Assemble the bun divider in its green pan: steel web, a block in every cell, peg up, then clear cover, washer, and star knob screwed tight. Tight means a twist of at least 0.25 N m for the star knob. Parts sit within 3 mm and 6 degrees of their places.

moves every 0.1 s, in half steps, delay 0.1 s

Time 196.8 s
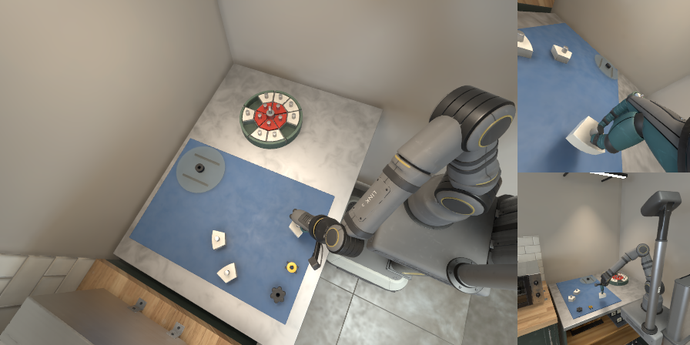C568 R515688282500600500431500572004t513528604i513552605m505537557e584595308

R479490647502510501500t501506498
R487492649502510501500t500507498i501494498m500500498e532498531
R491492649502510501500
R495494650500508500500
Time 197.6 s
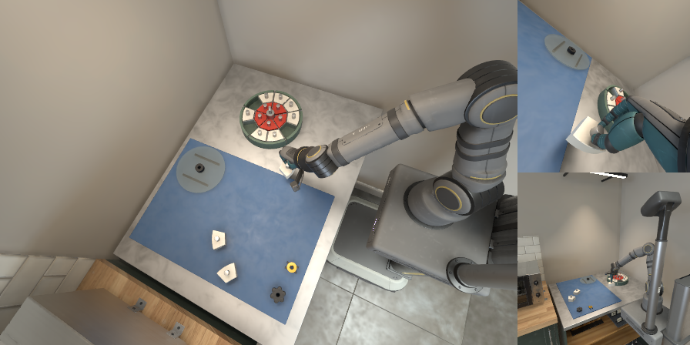C568 R510685330500600500438501579003t512529604i513552605m506537555e594594318

R506494649502510501500
R506496649500508500500
R506502637500508500500
R507512614
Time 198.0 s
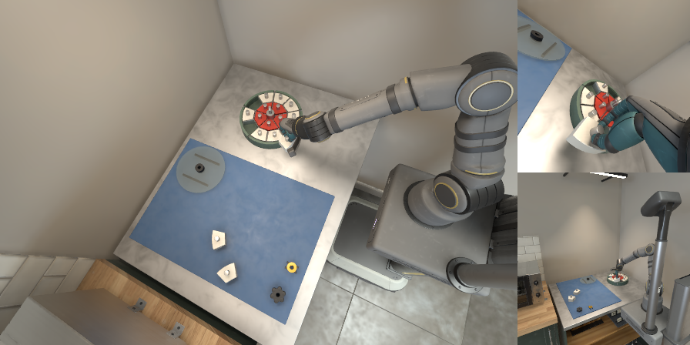C568 R511684354500600500442500582003t512529604i513552605m506537555e596598326

R505520580
R502522545e498520527
R500520519e497514516
R500516506e497508510
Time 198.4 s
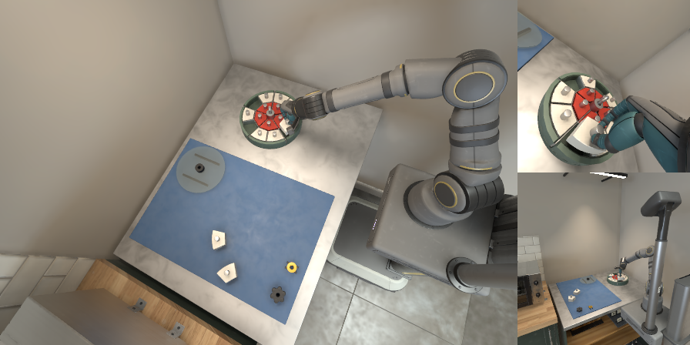C568 R512687370501600500444501583003t512529604i513552605m506537555e595603332

R500512500e497504503
R501508498e497502501
hold
R500502500t502506499
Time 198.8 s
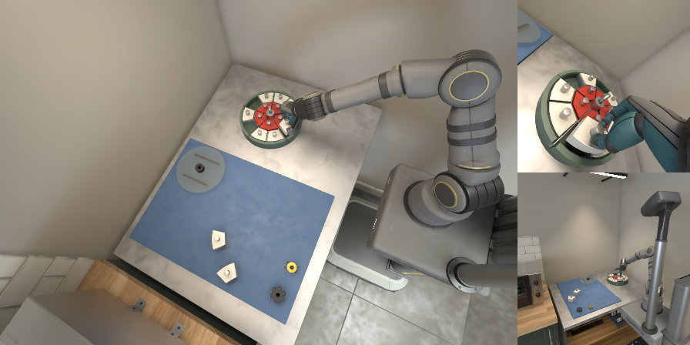C568 R512689370500600500444500583003t512529604i513552605m506537555e595604334

hold
hold
hold
R500498500499502502500
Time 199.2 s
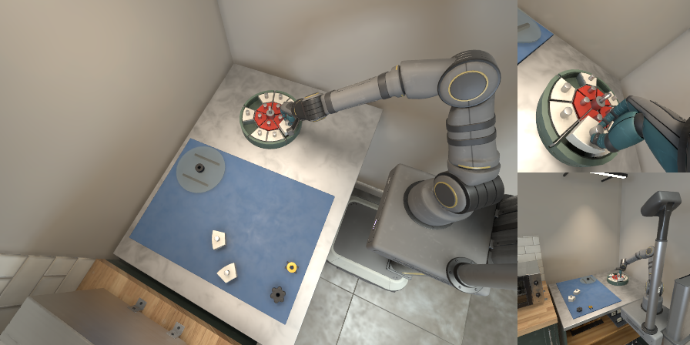C568 R512689370500600500444500583003t513529605i513552605m506537555e595604334

R500500500501510504500
R503504499501518504500
R503508499501518504500
R503512499
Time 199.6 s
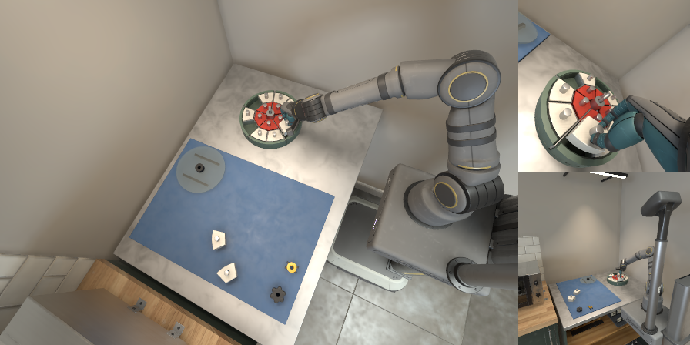C568 R512690370499600500448499585003t513529605i513552605m506537555e594604333

R500512500
R500514500
R500514500
R500514500
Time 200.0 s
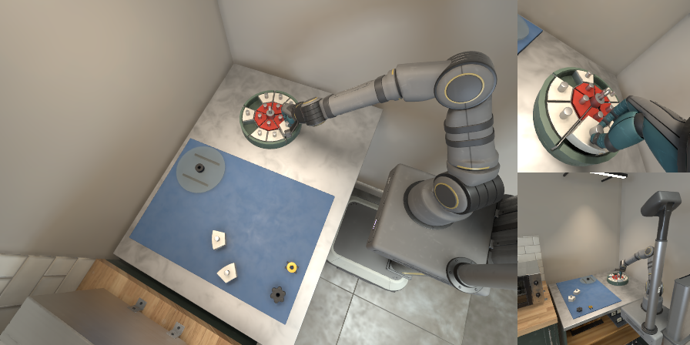C568 R512692370498600500452499588003t513529605i513552605m506537555e593604333

R500516500
R499498502
hold
hold
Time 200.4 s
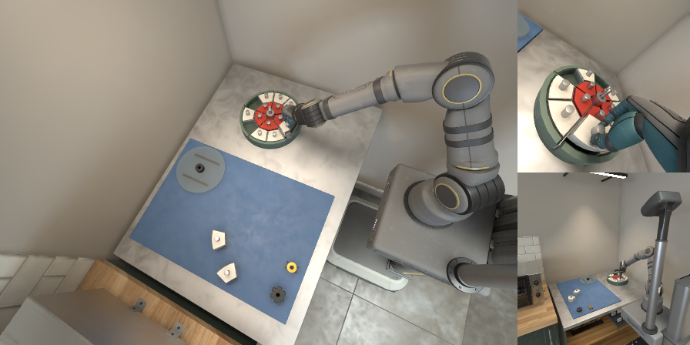C568 R512693370497600501452498588003t513528605i513551605m506537555e592604333

R500496500t500507498i501495499
hold
hold
R500492500
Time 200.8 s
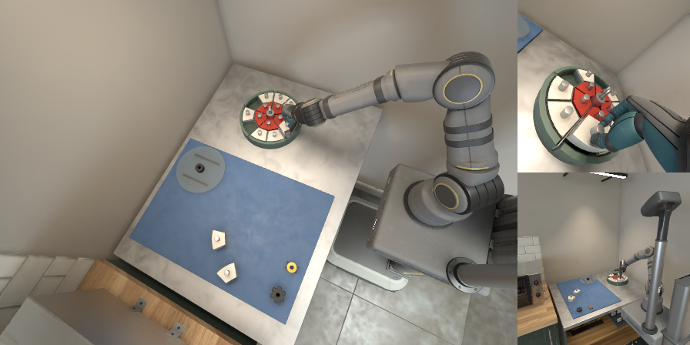C568 R512692370498600500452498588003t513529605i513552605m506537555e593604333

R500488500
R500484500
R500486500
hold
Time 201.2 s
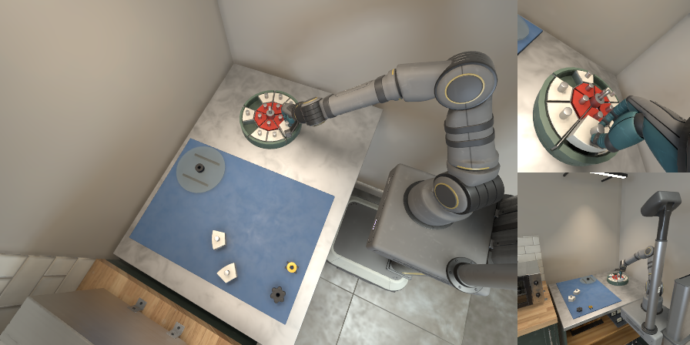C568 R512691370498600501452498588003t513529605i513552605m506537555e593603332

R499494502
hold
hold
hold
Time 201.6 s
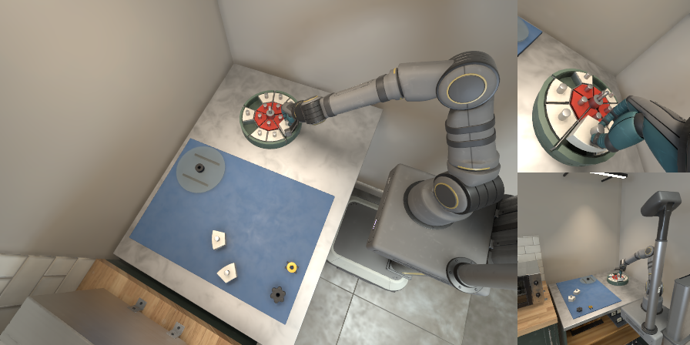C568 R512690370498600500452498588003t513529605i513552605m506537555e593603332

hold
R500502500499502497500
R500504500
R500508500499504496500
R500512500499502497500
R500514500
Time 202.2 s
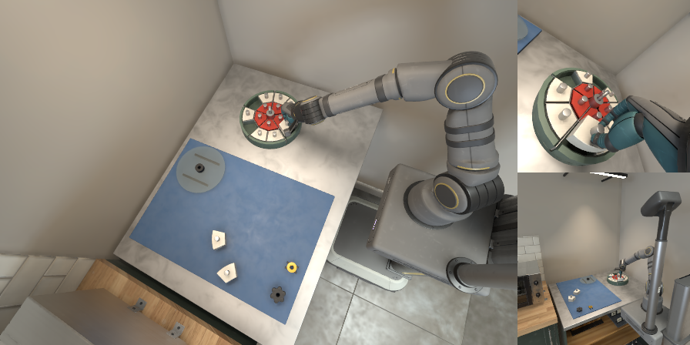C568 R512690370499600500453499588003t513529605i513552605m506537555e593604332

R502514501
R502514501
R500514500
R500514500
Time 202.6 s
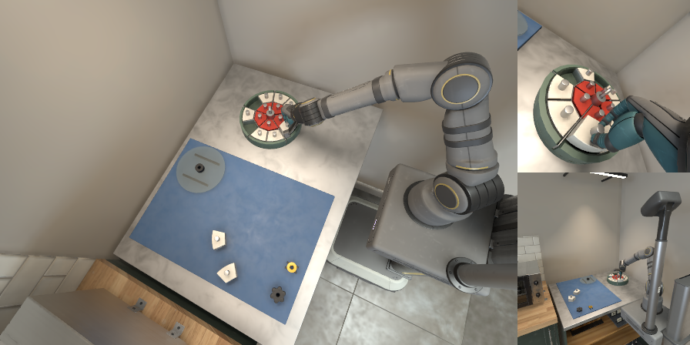C568 R512693370500600500454500589003t513529605i513552605m506537555e592605333

R500514500
R500514500
R500514500
R499514502
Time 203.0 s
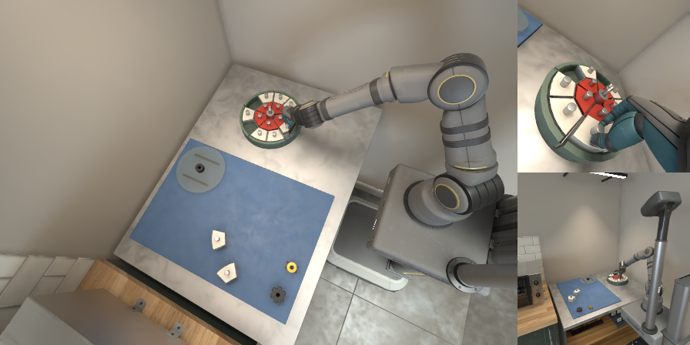C568 R512695370500600500454500589003t513529605i513552605m506537555e591606334

R499512502
R499508502
R500504500
hold
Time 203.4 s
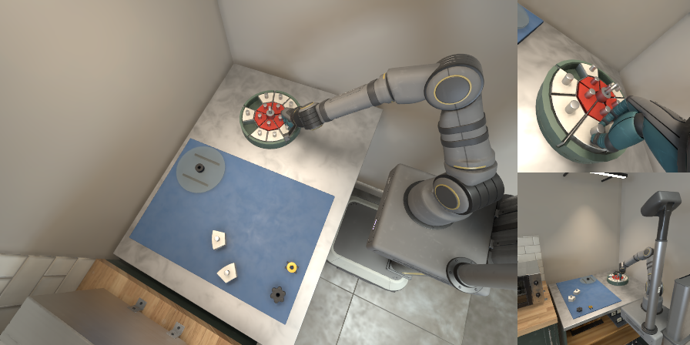C568 R512698370500600500454500589003t513529605i513552605m506537555e590606334

hold
hold
Rt501505499i500496499
R500496500t500502500i500498500
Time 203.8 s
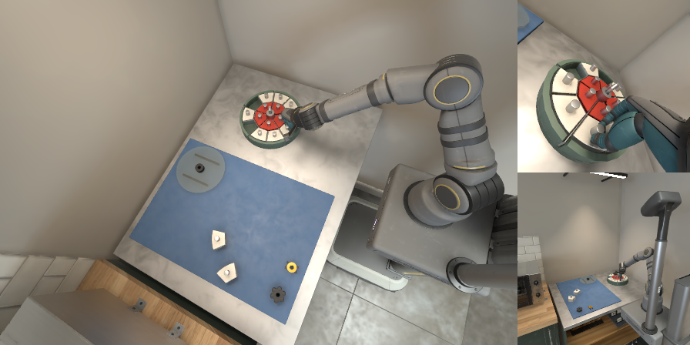C568 R512698370500600500454500589003t513529605i513552605m506537555e590607334

R499494502t500499500i500501500
R500490500t500499500i500501500
R496474492t500498500i500502500
R488456479t500498500i500503500
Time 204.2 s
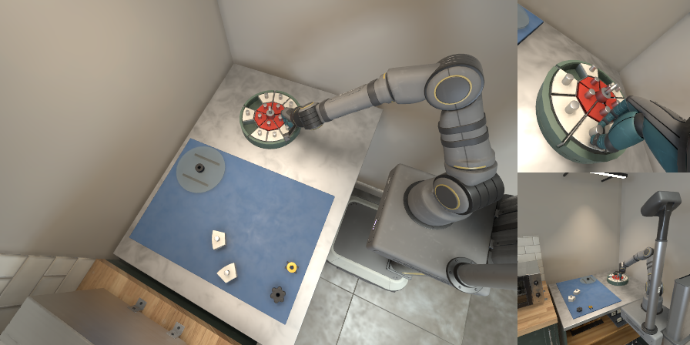C568 R512697370500600500454500589005t513527605i513553605m506537555e590606334

R467454447499498502500t500493500i500505500m500500501e495486482
R446464415499498504500t500493500i500505500m500500502e482492479
R431478391496496507500i500503500m500500505e467500479
R425488381495494509500m500500505e461506479
